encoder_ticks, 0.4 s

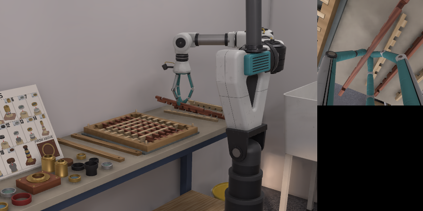R joints 98 60 -96 87 -88 88 -64, 567 -334 81, 0 0 -100, 1 -100 0, 6, tips 0 -16 199, 3 4 198, -6 4 198. Torso joints 310. Base. Camera -865 1458 689, 64 -72 -26, -75 -66 0
3159,2728,957,3034,1043,3044,1320,6,0,-16,199,3,4,198,-6,4,198,310,0,0,2048

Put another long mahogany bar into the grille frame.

3176,2624,952,3053,1078,3056,1436,0,0,-5,195,-8,-5,193,4,-2,194,311,0,0,2048
